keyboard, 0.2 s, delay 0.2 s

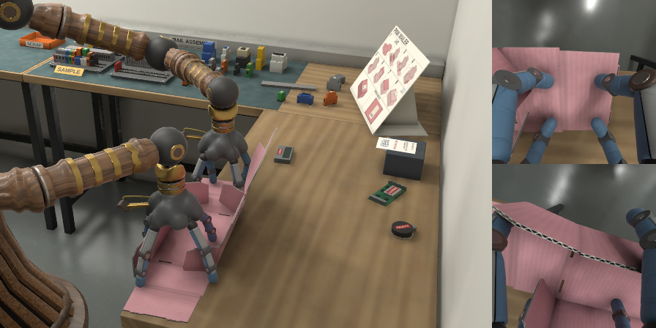R -136 840 1059, 5 100 -4, 66 0 75, 195, tips 0 -111 178, 110 -1 179, 0 111 178, -110 0 179. L -44 836 1367, 0 100 0, -52 0 85, 90, tips 0 55 179, 54 0 179, 0 -55 179, -55 0 179. Base. Camera 1707, 1 49 87, 100 -2 0

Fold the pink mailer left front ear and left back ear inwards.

R> f1 x6 thumb 0 1 1 middle 0 -1 0 L> r12 s2
